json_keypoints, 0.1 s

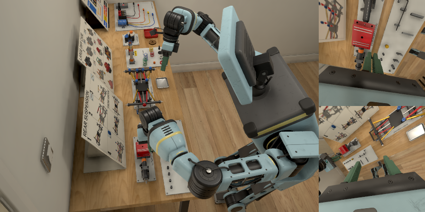R 451 -286 304, 21 21 -95, -28 -92 -27, 66. L 546 45 119, 0 0 -100, -100 -1 0, 6. Base. Camera 603 755 1147, -8 -68 -73, -99 12 0
{"right": {"points": [426.6, -311.1, 418.8, 463.7, -245.9, 315.7, 439.3, -325.3, 292.7]}, "left": {"points": [547.0, 44.8, 238.6, 533.6, 45.1, 118.7, 559.2, 45.5, 118.6]}, "base": [0.0, 0.0, 0.000]}

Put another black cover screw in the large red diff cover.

{"right": {"points": [426.5, -311.1, 418.4, 463.6, -245.8, 315.3, 439.3, -325.2, 292.3]}, "left": {"points": [575.4, 8.3, 237.6, 565.7, 8.5, 117.6, 585.7, 8.8, 117.7]}, "base": [0.0, 0.1, 0.000]}
